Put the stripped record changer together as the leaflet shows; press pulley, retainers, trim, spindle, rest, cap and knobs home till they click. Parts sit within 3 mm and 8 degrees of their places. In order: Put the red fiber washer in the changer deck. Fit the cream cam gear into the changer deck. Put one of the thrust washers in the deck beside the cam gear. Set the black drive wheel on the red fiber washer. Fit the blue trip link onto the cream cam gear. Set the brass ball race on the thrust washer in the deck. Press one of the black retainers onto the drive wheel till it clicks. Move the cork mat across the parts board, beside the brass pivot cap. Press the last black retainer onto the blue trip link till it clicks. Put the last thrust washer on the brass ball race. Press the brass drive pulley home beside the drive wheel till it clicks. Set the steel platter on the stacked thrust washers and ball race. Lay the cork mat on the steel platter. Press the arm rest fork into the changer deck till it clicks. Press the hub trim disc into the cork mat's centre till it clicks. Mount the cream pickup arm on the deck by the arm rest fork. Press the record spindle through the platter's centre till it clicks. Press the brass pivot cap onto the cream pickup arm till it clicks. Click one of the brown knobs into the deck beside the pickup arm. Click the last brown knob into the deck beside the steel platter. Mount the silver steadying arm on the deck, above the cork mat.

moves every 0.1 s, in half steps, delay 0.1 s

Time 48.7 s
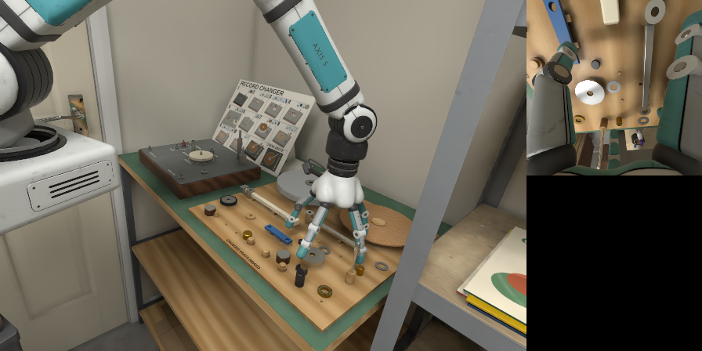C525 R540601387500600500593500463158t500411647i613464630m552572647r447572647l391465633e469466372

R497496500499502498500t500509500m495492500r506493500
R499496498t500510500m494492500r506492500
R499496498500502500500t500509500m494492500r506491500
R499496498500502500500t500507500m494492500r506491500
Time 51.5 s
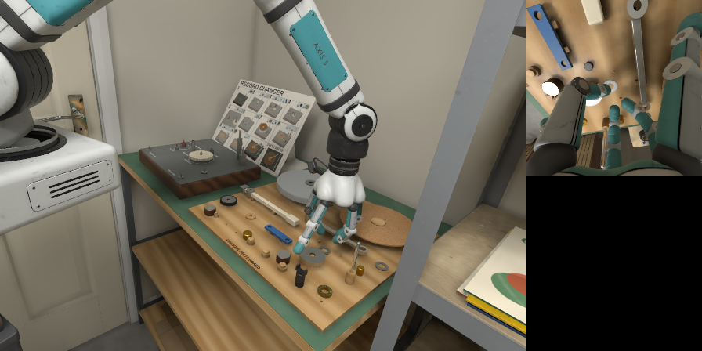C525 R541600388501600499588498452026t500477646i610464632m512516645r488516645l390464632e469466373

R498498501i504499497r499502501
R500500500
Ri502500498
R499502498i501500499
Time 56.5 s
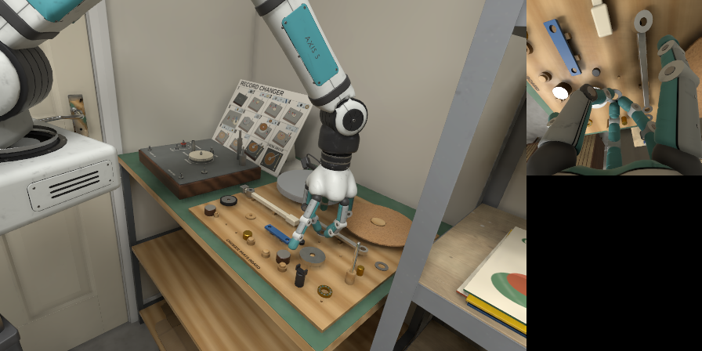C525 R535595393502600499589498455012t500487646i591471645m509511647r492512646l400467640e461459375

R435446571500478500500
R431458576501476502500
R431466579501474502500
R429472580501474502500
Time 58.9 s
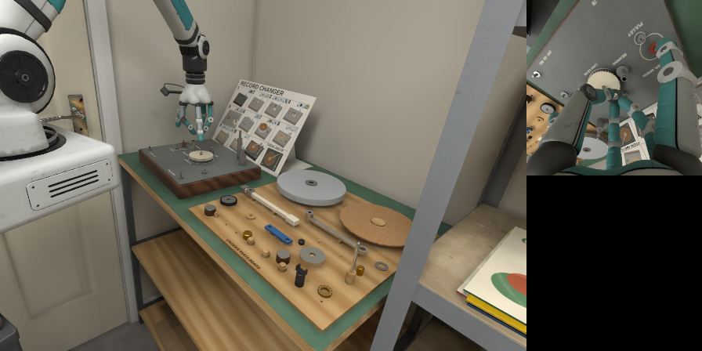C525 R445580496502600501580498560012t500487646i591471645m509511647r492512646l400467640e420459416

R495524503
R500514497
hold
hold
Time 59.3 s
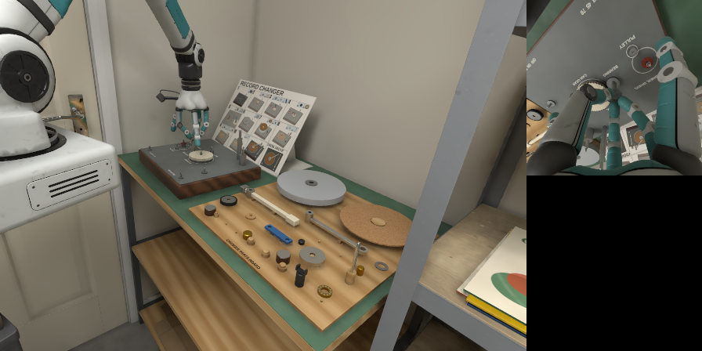C525 R443585498502600502579498562012t500487646i591471645m509511647r492512646l400467640e420461418

R500498497
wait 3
R502498496
R504498495
R504498495
hold
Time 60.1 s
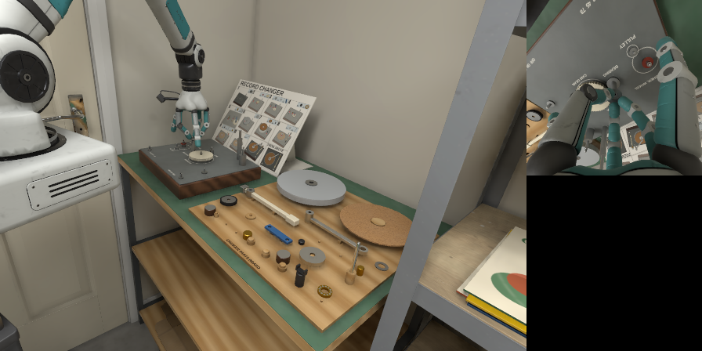C525 R444585497502600502579498562012t500487646i591471645m509511647r492512646l400467640e420461418

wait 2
R500500497
R502504496
R502508496
R502508496
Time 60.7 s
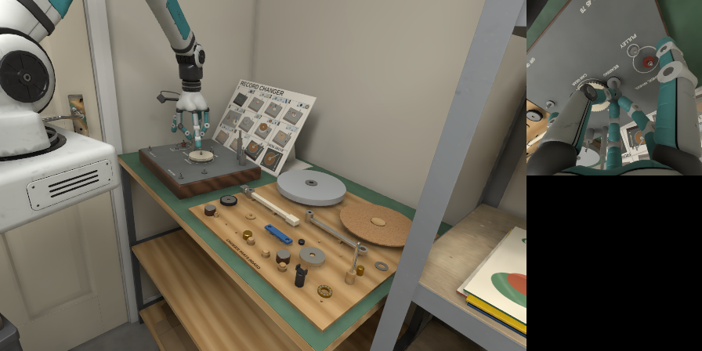C525 R444586497502600502579498562012t500487646i591471645m509511647r492512646l400467640e420461418

R500508497
R500508497
R500510497
R500510497
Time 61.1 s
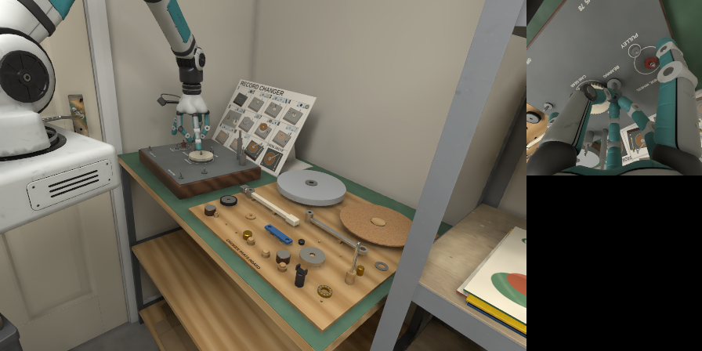C525 R444588497502600502579498562012t500487646i591471645m509511647r492512646l400467640e421462419

R500508497
R500512497
R500516497
R500498497
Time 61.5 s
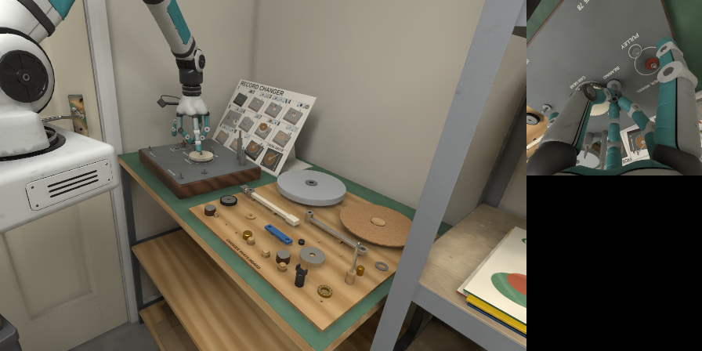C525 R444589497502600502579497562012t500487646i591471645m509511646r491512646l400467640e421462420

hold
hold
hold
hold
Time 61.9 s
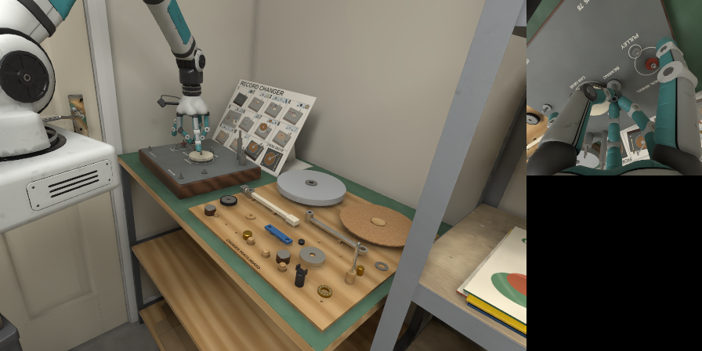C525 R444589497502600502579498562012t500487646i591471645m509511646r492512646l400467640e421462420

hold
R499500498
R497502500
R496502498
R498502494
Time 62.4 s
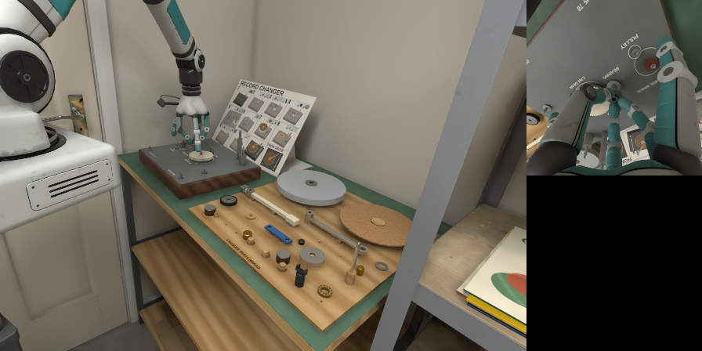C525 R443589497502600502579497562012t500487646i591471645m509512647r492512646l400467640e421462420

R501502492
R503498490
R507498493
R507498495
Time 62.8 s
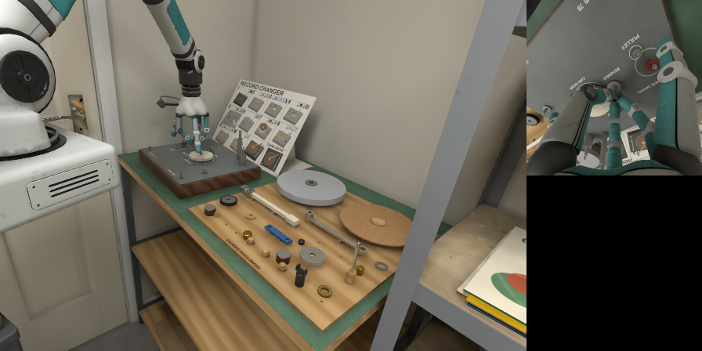C525 R444589497502600502579497562012t500488646i591471645m510512647r492512646l400467640e421462419

R506498498i499500500
R506498501
R502498503
R500498503i499500500
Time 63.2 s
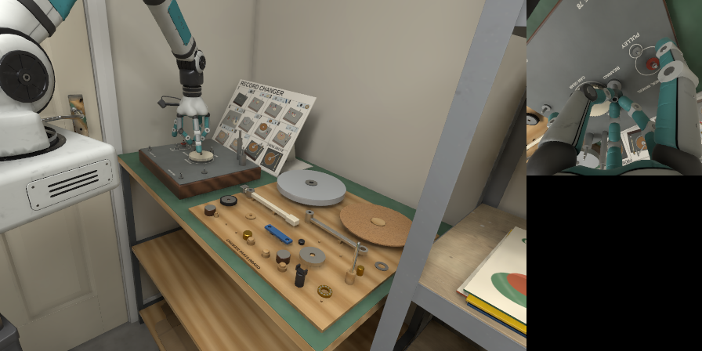C525 R444590497502600502579498562012t500486646i589471645m509511647r492511646l400467640e421463420

R496496501
R496496498
R498496497500500500500
R502498496
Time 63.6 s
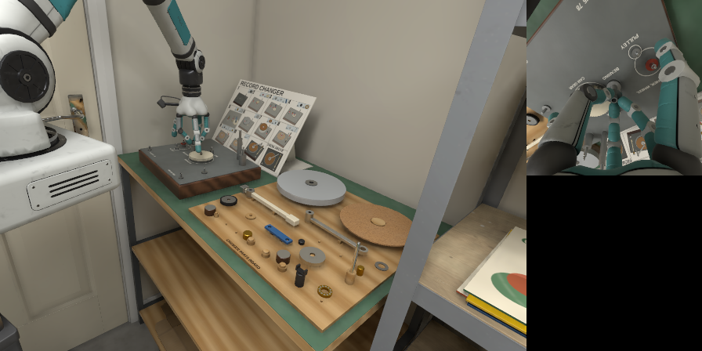C525 R444589497502600502579498562012t500487646i589471645m509512647r492512646l400467640e421463420

R504498495
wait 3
R500496497
R499498496
R499502496
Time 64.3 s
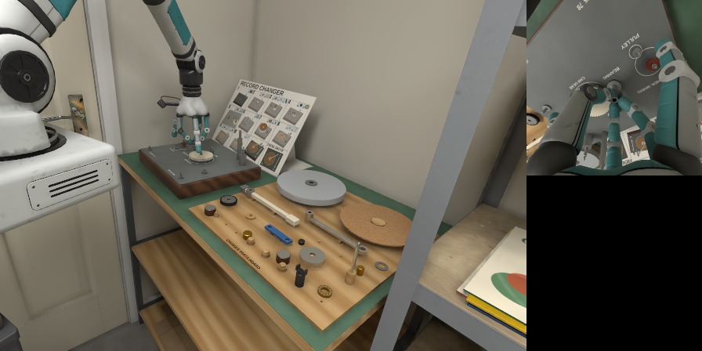C525 R444589497502600501579498562012t500487646i589471645m509511647r492512646l400467640e421462420

R499506496
R500510497
R500512497
R500512497
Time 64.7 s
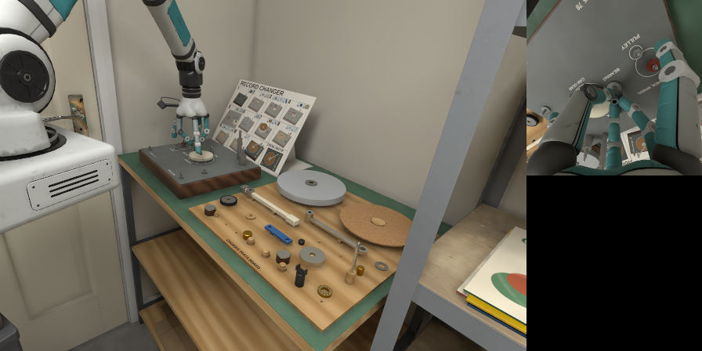C525 R444591497502600502579498562012t500487646i589471645m509512647r492512646l400467640e421463421

R500514497
R500514497
R500512497
R500512497
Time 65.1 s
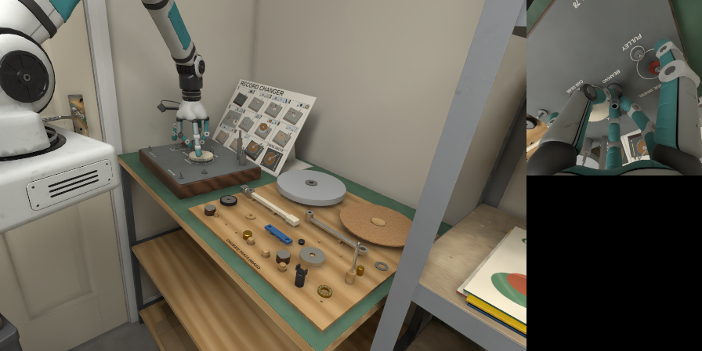C525 R444593497502600502579498562012t500487646i589471645m509512647r492512646l400467640e421464422

R500512497
R500514497
R500512497
R500508497
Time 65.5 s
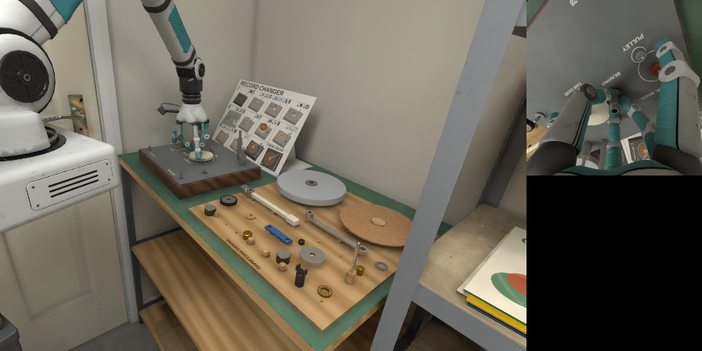C525 R444596497502600501579498562012t500487646i589471645m509512647r492512646l400467640e421466423

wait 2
Ri501500500
Rt500504497i507498497m497497497r502497497l497499498
Rt500496500i516495491m501502499r498502500l496499497
Rt500491501i518494488m504505500r496505500l491497493
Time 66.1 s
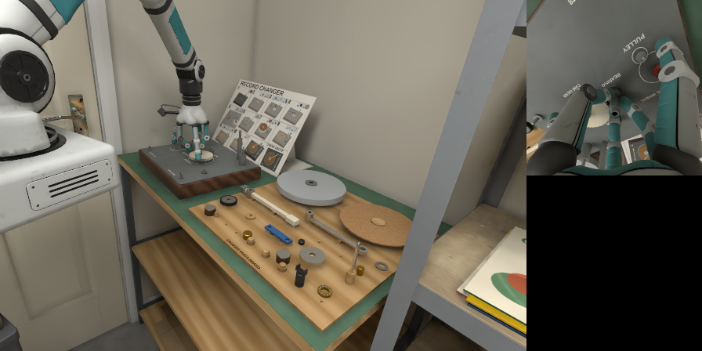C525 R444596497502600502579498562012t500487645i593470644m509512646r492512646l399467639e422466423

Rt500491502i516495488m504506501r495506501
Rt500492502i511496491m504505501
Rt500497500l496499496
Rt500499500l496499496
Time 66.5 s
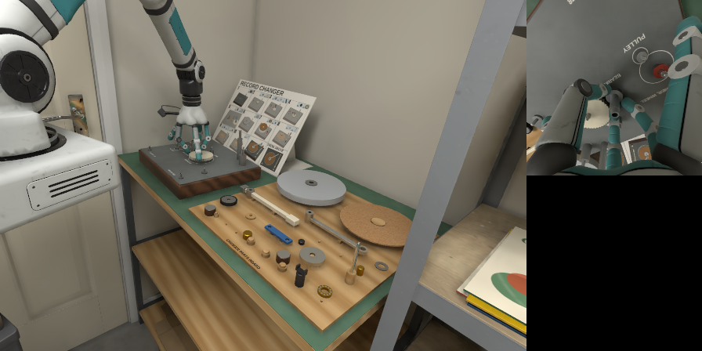C525 R444597497502600501579498562029t500477647i613463629m513518647r487518647l392465634e422466423

Rt500501500
Rt500501500l498499498
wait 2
R500490497t500497500m502502500r498502500
R500480497t500493500m504505500r496505500
R500470497t500490500m505508500r495508500
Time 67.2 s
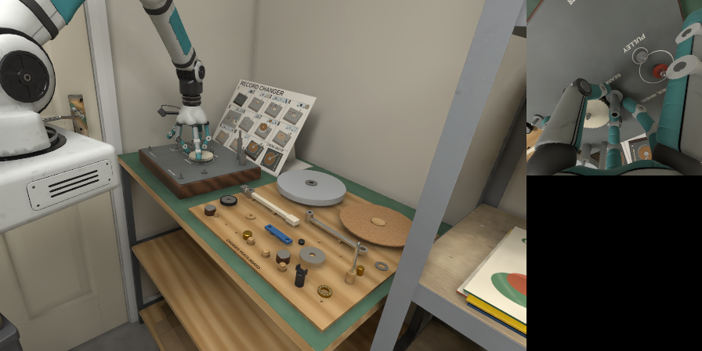C525 R444596497502600501579498562031t500476647i613463629m514519647r486519647l393465634e421465422

R503462493t500489500m506509500r494509500
R509450481500508500500t500490500m506509500r494509500
R518446467500516500500t500494500m504506500
R529456450500526500500
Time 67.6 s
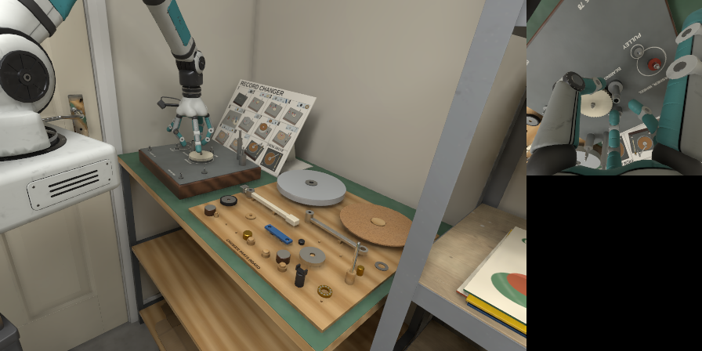C525 R445585494502600502582497557058t500463647i613463629m521530647r479530647l393465634e421459416

R536474437498534501500r499501500
R537486432500536503500
R537492432501536502500
R537494432500536500500
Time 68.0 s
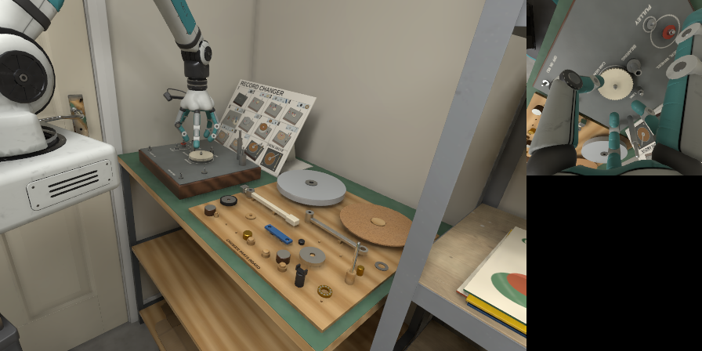C525 R452582482501600501593499538060t500462647i613463629m522531647r478531647l393465634e423453408

R537496432498538501500
R537498432498538501500
R539500433500536500500
R539502431500536500500
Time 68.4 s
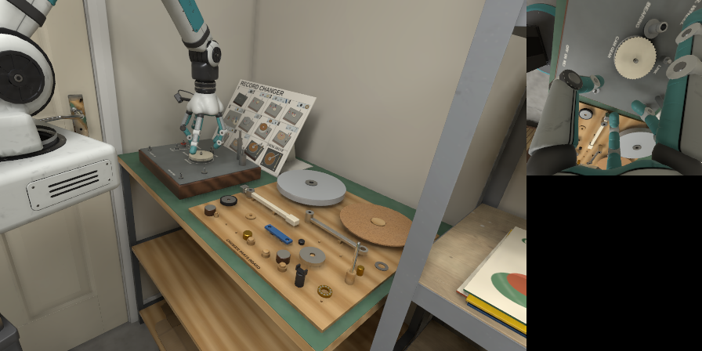C525 R461582467501600501600499507060t500462647i613463629m522531647r478531647l393465634e426449400

R539504431500536500500
R537506432498536501500
R537510432498536501500
R539514433500536500500
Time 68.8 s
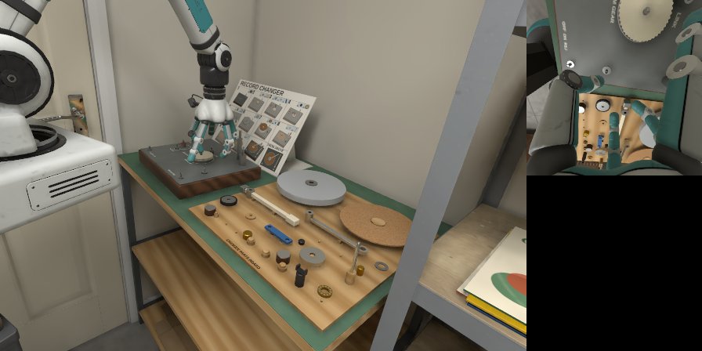C525 R469583454500600501599500484060t500462647i613463629m522531647r478531647l393465634e429447394

R537520432500536500500
R537530432499536498500
R537544435497536500500
R529560448498528501500
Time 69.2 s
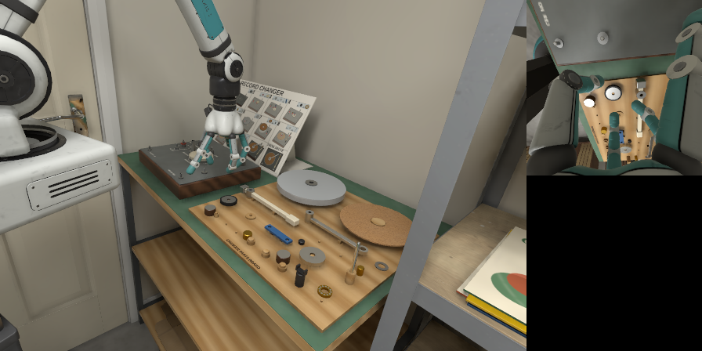C525 R477589440500600500591500458060t500462647i613463629m522531647r478531647l393465634e434448392

R519570462500520500500
R509558479
R503538490
R499518498
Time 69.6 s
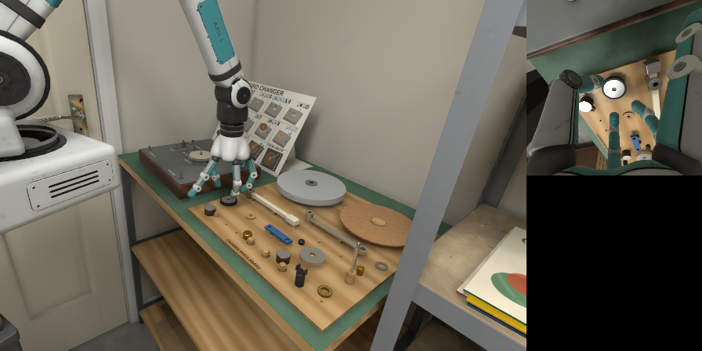C525 R481602434500600500585500447060t500462647i613463629m522531647r478531647l393465634e442454396

R499508498
hold
hold
hold
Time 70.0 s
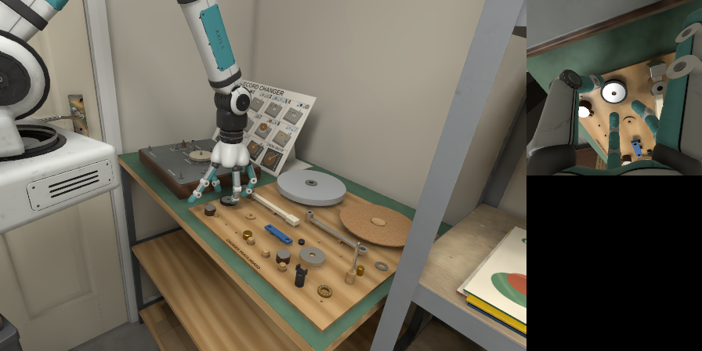C525 R481604434500600500585500447060t500462647i613463629m522531647r478531647l393465634e442454396

R499498498500502500500
hold
R499504498
R500512500
R500518500
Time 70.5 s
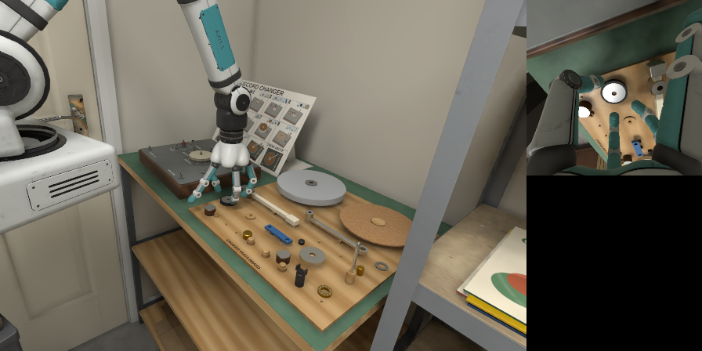C525 R481605434500600500584500446060t500462647i613463629m522531647r478531647l393465634e443455397

R500518497
R500514497
R499508498
hold
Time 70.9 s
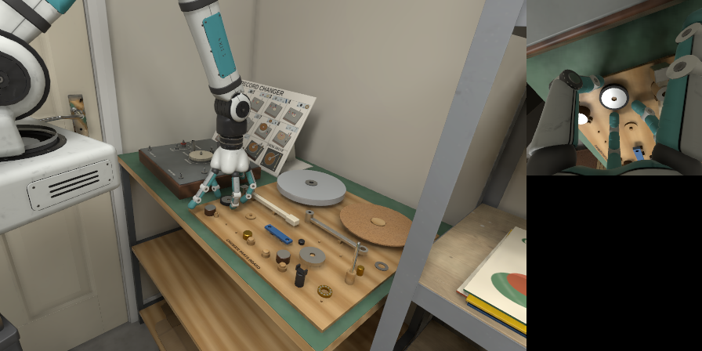C525 R481608434500600500584500446060t500462647i613463629m522531647r478531647l393465634e445457399

hold
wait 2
Rt500502500m499498500r501498500l494498495
Rt500506500m497495500r503496500
Rt500506500m495493500r505493500
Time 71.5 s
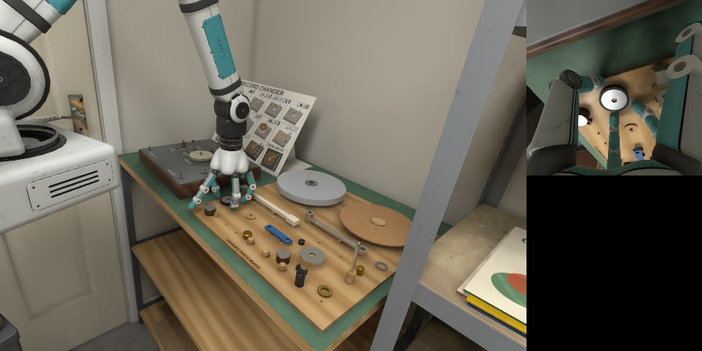C525 R481608434500600500584500446056t500464647i613463629m521529647r479529647l391464632e445457399

Rt500506500m497496500r503496500
Rt500506500m497496500r503496500
Rt500502499m499498499r501499499
Rt500506497i498501502m496495498r504495498l500501500
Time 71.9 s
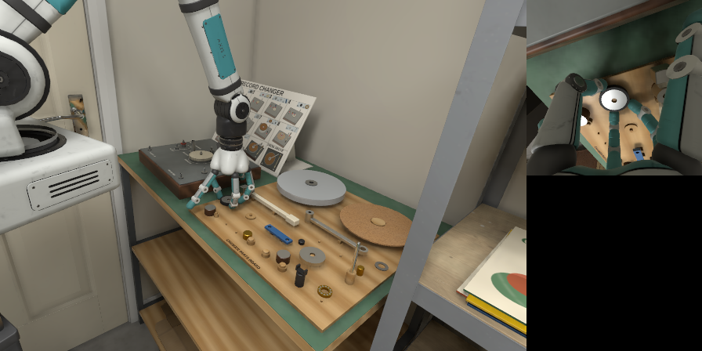C525 R481608434500600500584500446045t500470647i613463629m518525647r482525647l389464631e445457399

Rt500511495i495502504m494492496r506491496l503501503
Rt500513494i493502506m493490495r507490495l506502505
Ri494502505l506502505
Ri494502505l506502505
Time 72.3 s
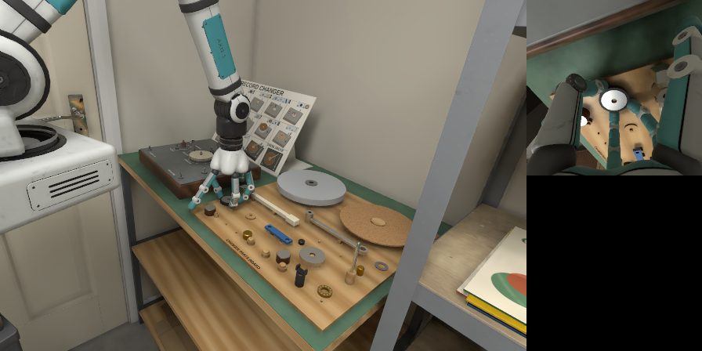C525 R481609434500600500584500446042t500471646i607465634m517524646r483524646l395466636e445457399

Rt500512495i494502505l506502504
Ri494502504l504501503
Ri494502504
hold
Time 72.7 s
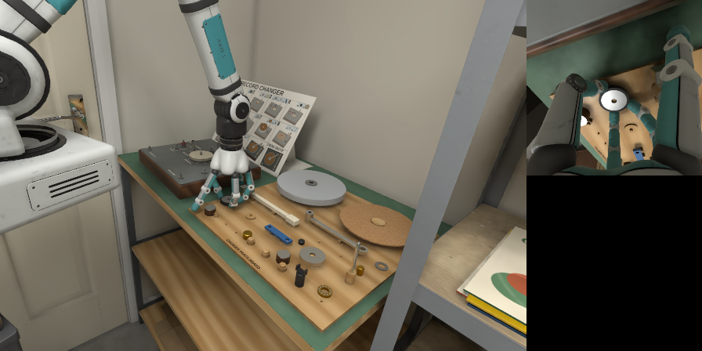C525 R481609434500600500584500446042t500471646i598468641m517524646r483524646l401468640e445457399

Ri495502503
hold
R499500498
Ri496501502m493491496
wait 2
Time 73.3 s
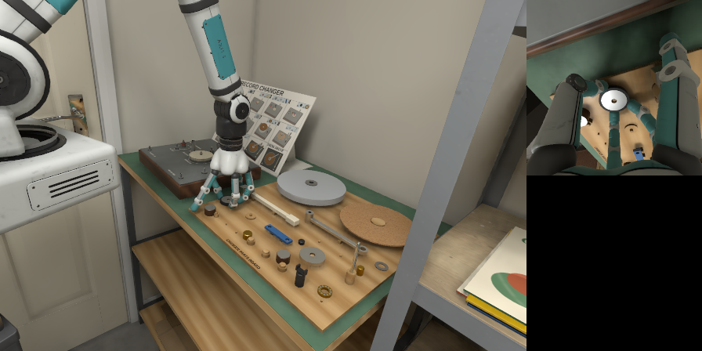C525 R481609434500600500584500446042t500471646i593470644m517524646r483524646l400467640e445457399

R499490498i498501501
R499478498
R498464501
R496452505i498501501
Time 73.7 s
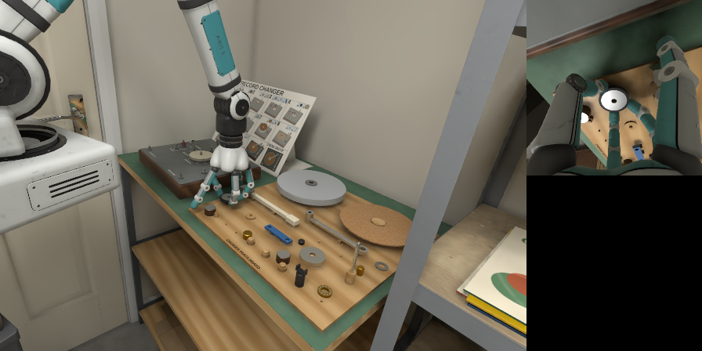C525 R480603434500600500584500446042t500471646i591471645m517524646r483524646l400467640e443455397

R487436519
R475424537
R463428558
R455442571
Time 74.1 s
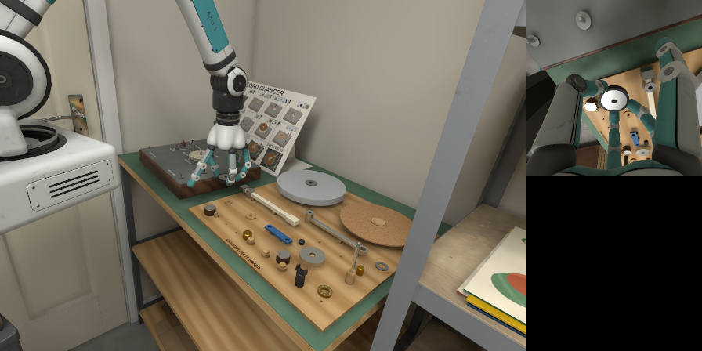C525 R476590442500600500584500446042t500471646i590471645m517524646r483524646l400467640e433448393

R449456580500502500500
R447466584
R446476587501502502500
R446484587501502502500
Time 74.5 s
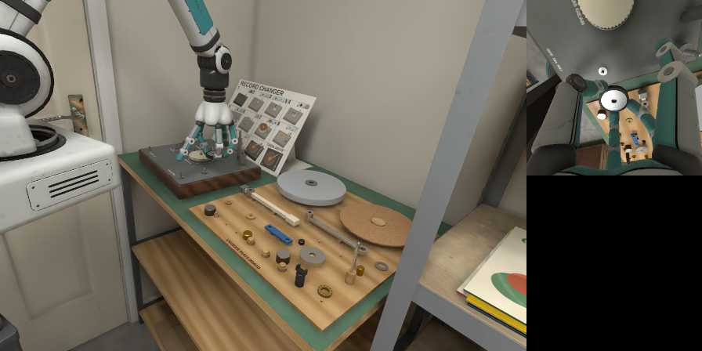C525 R464583460501600500584499445042t500471646i590471645m517524646r483524646l400467640e427448398

R445488588
R445490588
R445494588501502502500
R445498588
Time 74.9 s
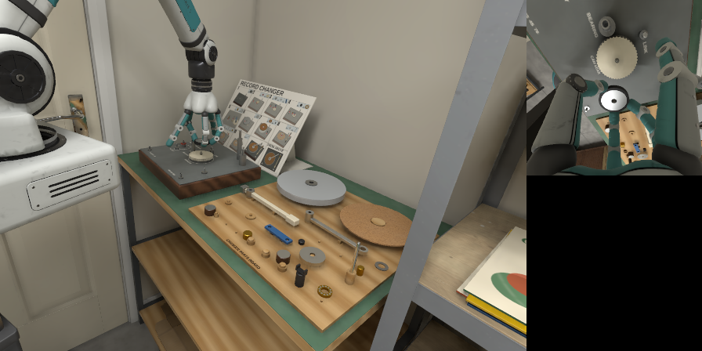C525 R452581480500600499583499444042t500471646i590471645m517524646r483524646l400467640e423453407

R445500588
R445502588503502500500
R446506587
R448512586500502500500
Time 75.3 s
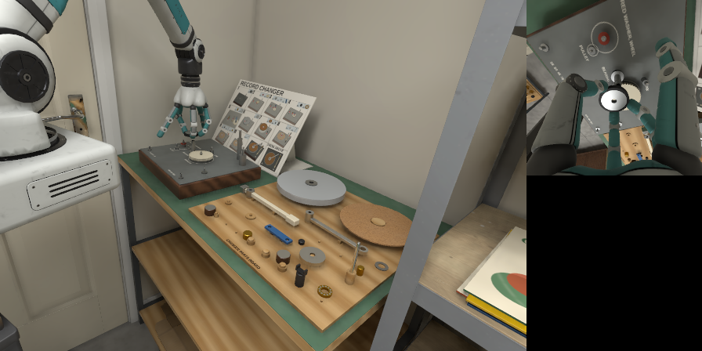C525 R440582499500600500582500443042t500471646i590471645m517524646r483524646l400467640e419461418

R453524575
R462534561503502500500
R479532532
R494526509
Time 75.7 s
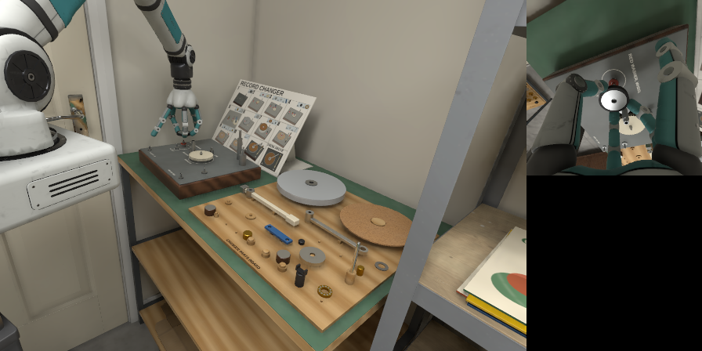C525 R431589513500600500581500442042t500471646i590471645m517524646r483524646l400467640e416470428

R500516497
R500506497
R500500497
hold
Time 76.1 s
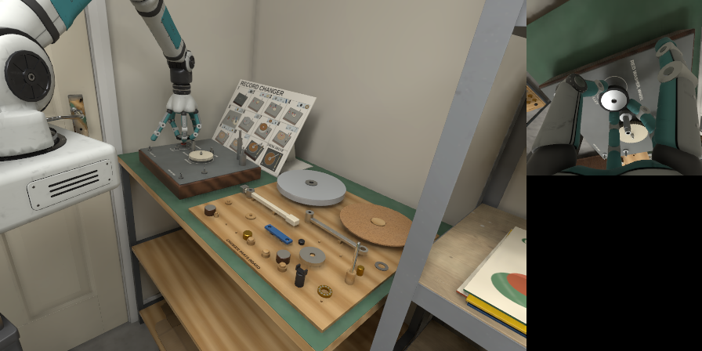C525 R431591513500600500582500442042t500471646i590471645m517524646r483524646l400467640e416471429

hold
R500498497
hold
R500500497
R500502497
R500506497
R500508497
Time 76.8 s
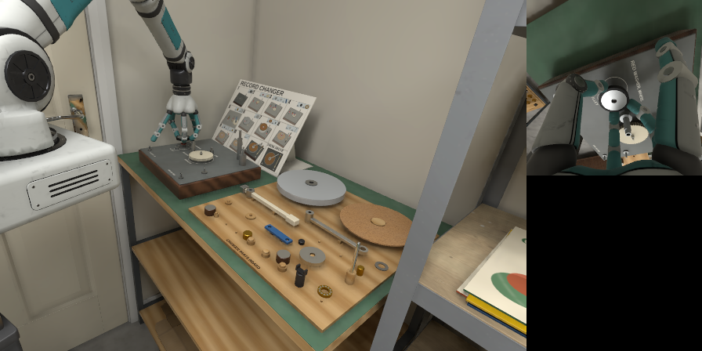C525 R431593513500600500582500442042t500471646i590471645m517524646r483524646l400467640e416472429

R500508497
R502506499
R502506499
R502506496
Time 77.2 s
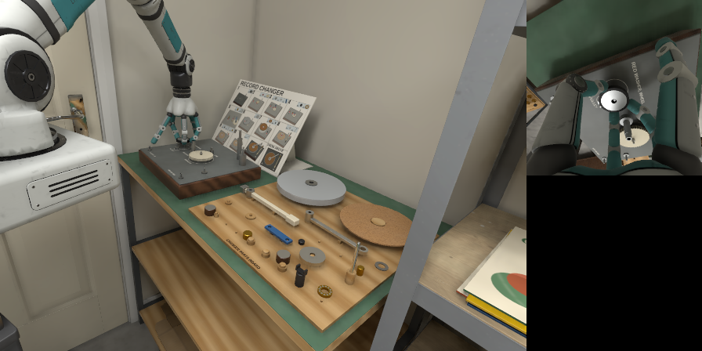C525 R431594513500600500582500442042t500471646i590471645m517524646r482524646l400467640e416473430

R500498497
hold
hold
hold
hold
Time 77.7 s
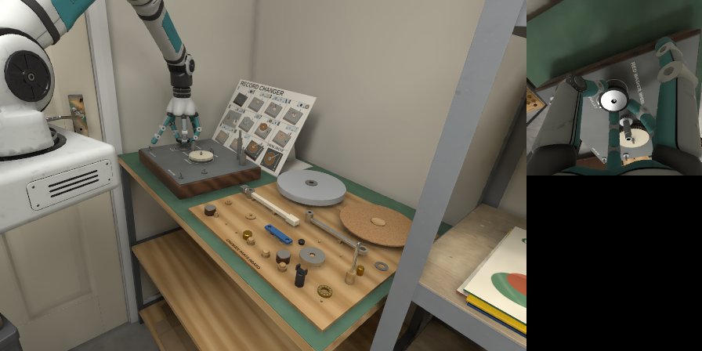C525 R431594513500600500582500442042t500471646i590471645m517523646r482524646l400467640e416473430

hold
R499500498
R496502498
hold
R497502492
R500502490
R503502490
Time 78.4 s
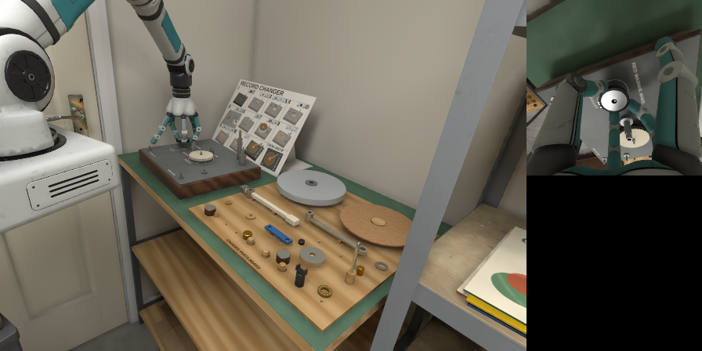C525 R431594512500600500581500442042t500471646i590471645m517523646r483524646l400467640e416473430

R505502494t500511495m493490495r505490496
R508502497
R507502500
R504500502
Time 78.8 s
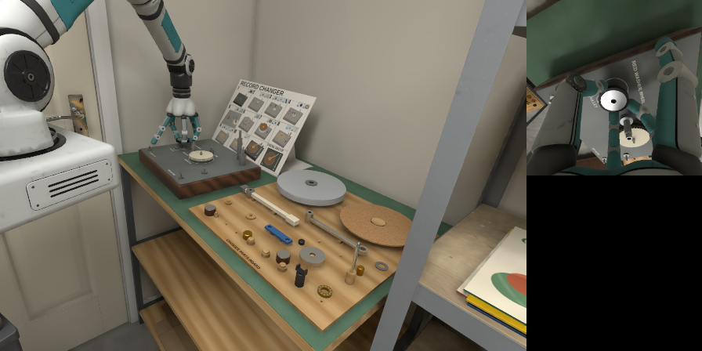C525 R432594512500600500582500442042t500470646i590471645m516523646r482523646l400467640e416473430

R501500504t500512495m494492496r507491496
R497500502
R496498501
R493496497
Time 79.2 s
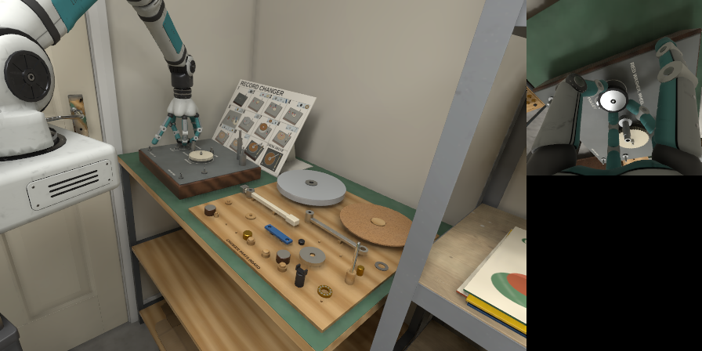C525 R432595513500600500581500442042t500471646i590471645m516524646r481523646l400467640e416474430

R496496498
R499498496m495490495
hold
R500496497
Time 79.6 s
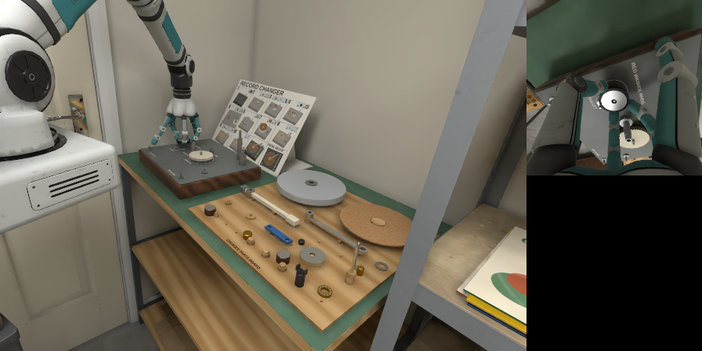C525 R432595513500600500582500442042t500471646i590471645m517524646r482524646l400467640e416473430

R500496497
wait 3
R499498498
R499500498
R499502498
R499504498
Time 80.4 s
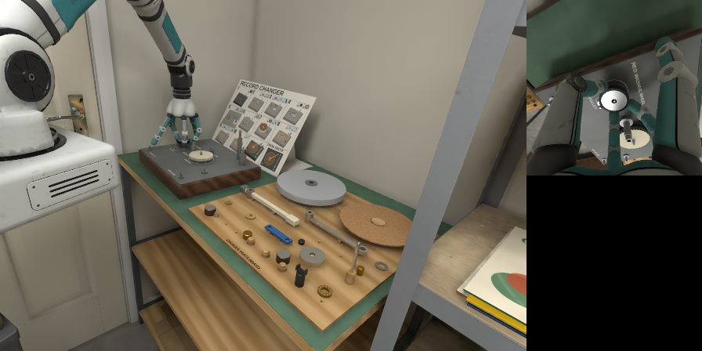C525 R432595513500600500581500442042t500471646i590471645m517523646r482524646l400467640e416473430

R499506498
hold
hold
hold
